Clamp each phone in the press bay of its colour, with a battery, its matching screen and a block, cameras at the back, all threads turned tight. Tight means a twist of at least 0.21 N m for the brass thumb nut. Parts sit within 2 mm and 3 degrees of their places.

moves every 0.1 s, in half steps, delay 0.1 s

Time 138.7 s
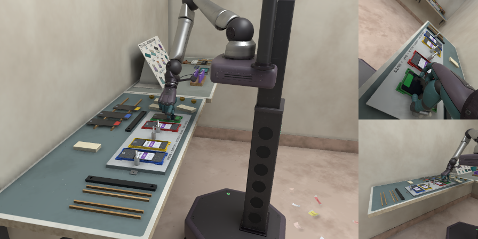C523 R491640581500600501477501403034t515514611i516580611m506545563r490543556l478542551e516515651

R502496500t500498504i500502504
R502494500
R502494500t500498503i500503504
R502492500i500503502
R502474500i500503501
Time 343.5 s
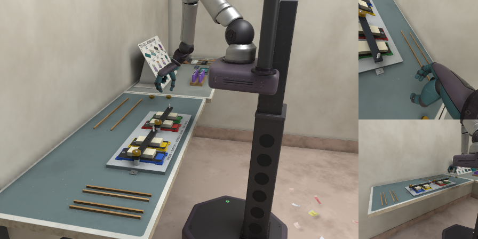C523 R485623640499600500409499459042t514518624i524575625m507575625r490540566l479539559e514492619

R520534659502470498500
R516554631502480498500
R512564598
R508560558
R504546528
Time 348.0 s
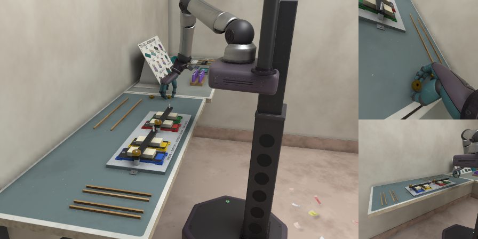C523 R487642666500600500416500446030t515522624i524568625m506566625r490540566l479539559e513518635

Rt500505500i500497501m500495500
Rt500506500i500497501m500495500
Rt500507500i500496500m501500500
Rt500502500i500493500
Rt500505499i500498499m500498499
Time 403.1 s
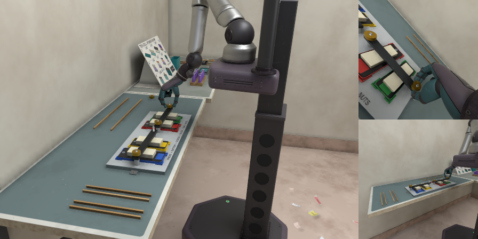C523 R489629596500600500400500495025t515526625i524565626m507566626r490540566l478539559e527496632

Rt501508498i500496499m500496498
Rt502522494i499492497m499492496r500500498l501500498
Rt503534488i498486495m499486494r500500497
R502498500500502500500t504537486i497483494m499484493r500500497l501500497
R500498500500516500500t504535486r500500497
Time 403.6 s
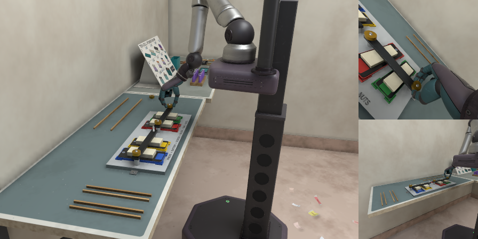C523 R489630596501600500400501496021t515528624i524564625m506564625r490540563l479539557e527496632

R500498498500532500500r500500497l500500498
R500500500500546500500m499483492r500500497l500500498
R500498500502552500500r500500497l500501498
R500498502502554500500t505532487i498486495m499485493r500501497l500501498
R501498504502554502500t506533487m499484493l500501498e458518486
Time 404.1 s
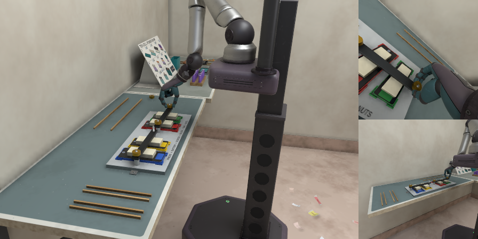C523 R489630595501600500403501522020t513528624i524561625m506564625r490540559l479540554e520498629

R503498504502554502500t507535485i498486494m499483492r500501498l500501498
R503498504502554502500m499482492l500501498
R503498504502554500500i497487495r499501499
R503498504500554500500
R503498505500546500500t510534485r500502499
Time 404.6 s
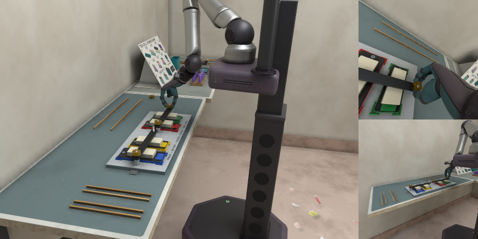C523 R489630595500600500414500552019t511529624i524560625m507565626r490542556l478542551e514501627

R503498505500536500500
R503498505502526500500
R505498505502522500500
R505498505500520500500t512534485m498480490
R502500502500496500500
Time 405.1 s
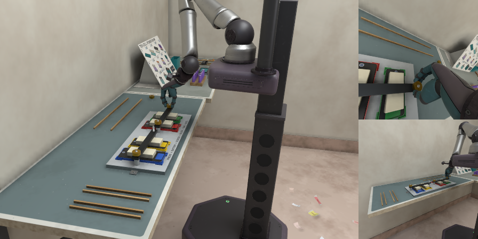C523 R489630595500600500428500569019t511530624i523560625m507566626r490543556l478542551e508503624

hold
hold
hold
hold
R502500500
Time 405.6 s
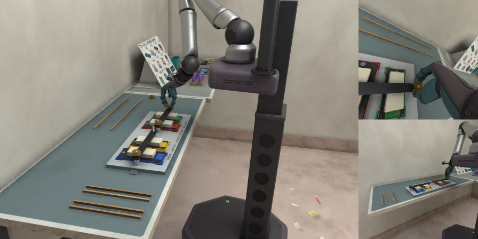C523 R488630595500600501425500566019t514530624i523560625m506566625r490543556l478542551e509503624

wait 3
Rt507524491i499491497m499486494
Rt502507498i500497499m500496498
Rt500499500i500501500m500501500
Rt500497500i499504500m500503500
Rt501495500i500505500m500505500
Rt501492500i500510500m500508500r500499502l500499501
Rt501494500m500504500r500498506l501498505
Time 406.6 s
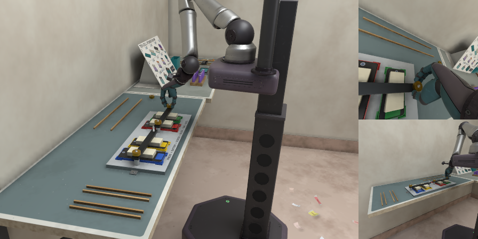C523 R489630595500600500425500566029t514525624i523565625m506571625r490543556l478542551e509503624

Rt501498501m500501500r500498504l500499504
R502498502500492500500m500498500r500497504l500499503
R503498505498462500500t500501500i500500501r500498503l501498503
R504498507498428502500r500499503
R506498507498402502500l501499502e583466536
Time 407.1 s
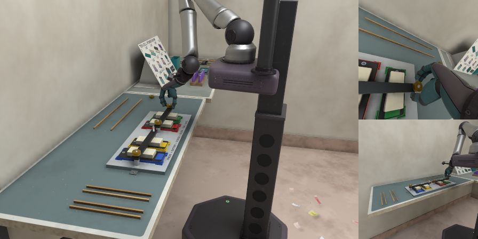C523 R488630595500600500419500559036t515521625i523573625m506572625r491539563l479538557e512501625

R507498505500398500500r500500502e587470537
R509500502500424500500l500501501
Rr500501501
R506500499500480500500l500501501
Rr499501501
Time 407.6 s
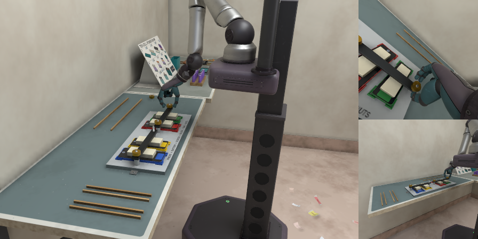C523 R489630596500600500401500511036t515521624i523572626m506572625r491540565l479539559e523497631

R502498500l500500501
hold
hold
Rt500505500i500494500m500495500
hold
Ri500493500m500494500
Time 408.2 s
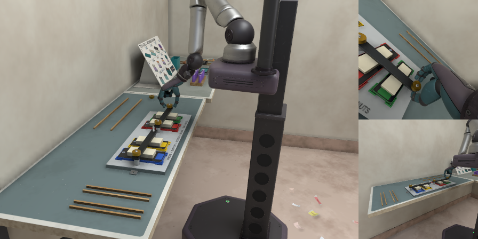C523 R489630596500600500400500509031t515524624i523569626m506570626r490540566l479539560e524497631

Rt500504500i500493500m500494500
Rt500499500i500493500m500494500
Ri500499499m500497500
Rt501514496i499491497m500494497r500500499l500500499
Rt503528491i498486495m499489495r500500497l501500497
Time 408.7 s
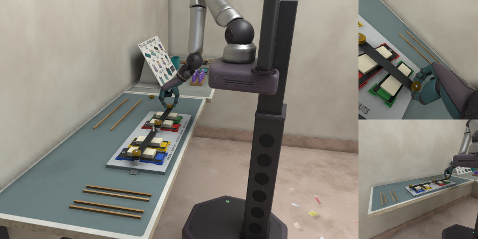C523 R489630596500600500400500509024t515525624i524564626m506564626r490540566l479539560e524497631

R504500499500504500500t504536486i497481493m499485492
R502498500500514500500t503526491i497485495m499489495r500500497l501501497
R502498500500526500500t503523492m500490495r500500497l501500497
R500498498500534500500l500500498
R502498500500540500500m500490496r500500497l500500498
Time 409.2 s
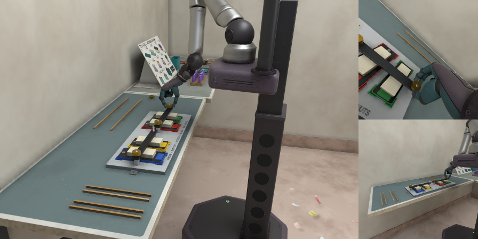C523 R489630596500600499402500517020t514528624i524564626m506563625r490540561l479539555e521498630

R502498500500542500500t505527490i498484494m499489495l500500498
R502498502500542500500t507530489i498483494m499487494r500501497l500501498
R502498502502542500500t509533486i497482493m499485492l500501498
R502498502502542500500t511533486m500485493r500501498
R502498502502542500500r500501499l500501499
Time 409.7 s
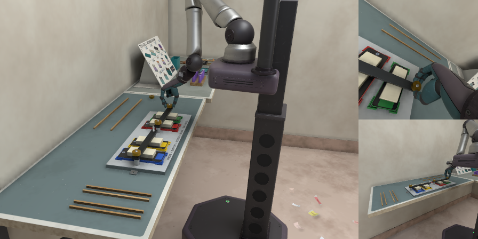C523 R489630596500600499410500543018t509529623i525561625m506563625r490541558l478540552e515500627

R502498502500540500500t514533486r500501499l500501499
R502498502500534500500
R502498502500526500500
R502500500500496500500t517533486m498483492r500501499
R502500500500488500500
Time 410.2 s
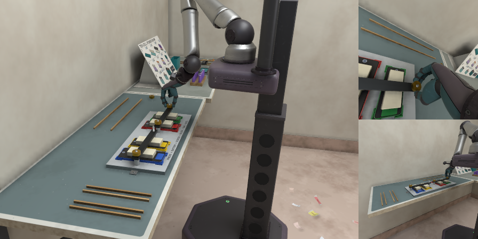C523 R489630596500600499422500562018t507529623i525560625m507563625r490542556l478541551e511502625

Rt520533485r500501499
hold
R502498500
Rt514524492i496488495m499488495
Rt504507499i499496499m500496499
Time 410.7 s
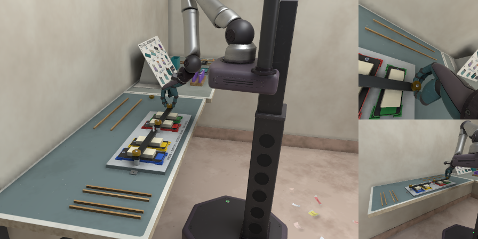C523 R489630596500600499418500557020t508528623i525561625m507563625r490543556l478541551e512501626

Rt500499500i500501500m500501500
Rt500497500i501503500m500503500
Rt501496500i500506500m500505500r500500501
Rt505490501i499514500m500512500r500499502l500499501
Rt506492501i499511500m500508500r500498506l501498505
Rt505496501i499506500r500499504l501499504
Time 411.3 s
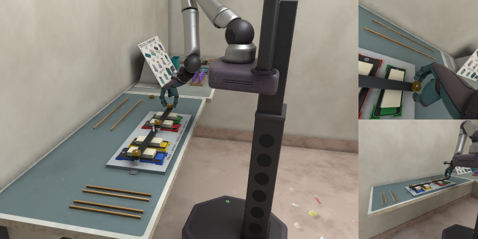C523 R489630596500600499418500557041t512519624i525574625m507574625r490541558l478540553e512501625

Rr500499506l500499503
Rm499500500l500500502
R502494500t501501500r500500504
R502478500r500500502l500500502
R502460500i499500500
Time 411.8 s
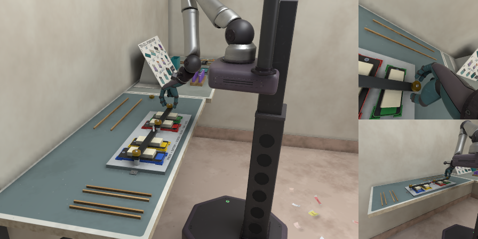C523 R489629596500600499418500557042t515519625i524575625m506575625r490540565l478540557e512500625

R502454500l500500502
R502458500r500500501
R502472500l501500501
hold
hold
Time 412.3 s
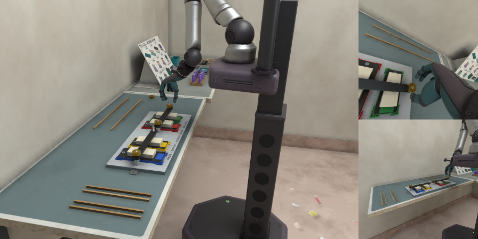C523 R489622596500600499418500557041t515519625i523575625m506575625r490540566l479539559e516491621

hold
hold
R494498522500498500500
R483498546500492500500e540486516
R468498586500474500500
R458498615500454502500
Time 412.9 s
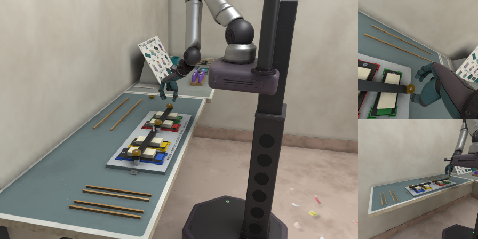C523 R488622598500600499417500556041t515519625i523575625m506575625r490540566l479539559e518490621

R451498639500434502500
R451498649500422500500
R452500655502414500500
R455500658504410499500
R453502663504410499500e679672617
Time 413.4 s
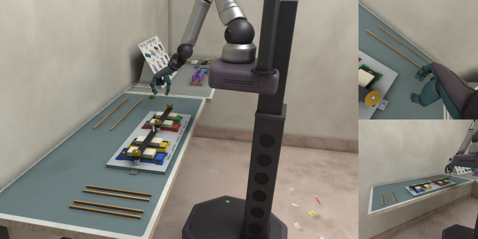C523 R476622625500600498401500512041t515519625i523575625m506575625r490540566l479539559e548495638

R454504666504412501500e643704600
R452514667502416502500e579714576
R452526657500424502500e510698551
R461548628498444502500e465660530
R470564596498466502500e452622514
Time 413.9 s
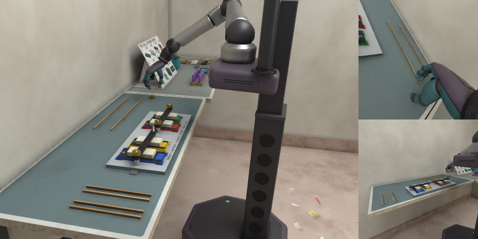C523 R466625657501600500410501456041t515519625i523575625m506575625r490540566l479539559e562533653

R485562556
R493548528
R498528511502498500500
R500514502
hold
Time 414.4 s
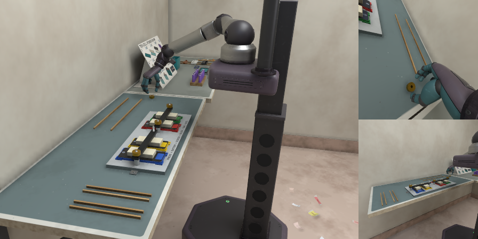C523 R463635666500600499415500447041t515519625i523575625m506575625r490540566l479539559e557543653

hold
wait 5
R499496496
hold
hold
hold
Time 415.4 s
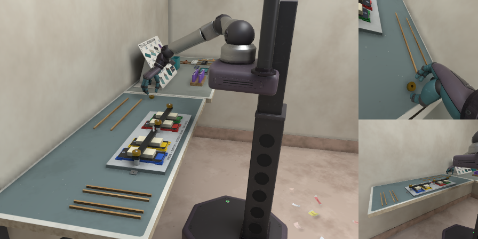C523 R463635666500600500415500447041t515519625i523575625m506575625r490540566l479539559e556543653

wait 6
R503516495500498500500
R505534493
R505542493
R503536495
R501524496
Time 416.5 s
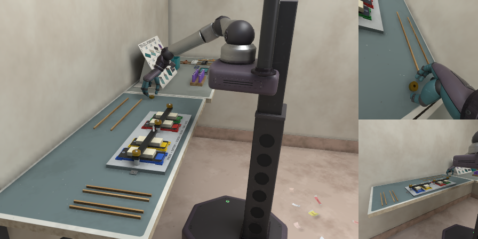C523 R463640666500600500416500446041t515519625i523575625m506575625r490540566l479539559e556547653

R500514498
R500506498
hold
hold
Rt500505500i500495500m500495500
hold
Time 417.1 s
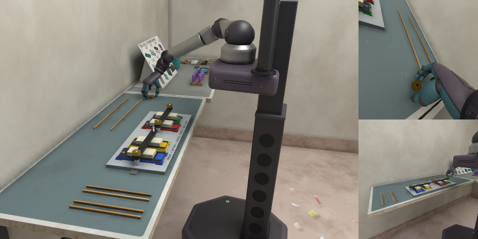C523 R463643666500600500416500446041t515519625i523575625m506575625r490540566l479539559e555548653

Rt500506500i500495500m500495500
Rt500506500i500495500m500495500
Rt500506500i500495500m500495500
Rt500507499i500495500m500495500
Rt500508499i500495500m500495500
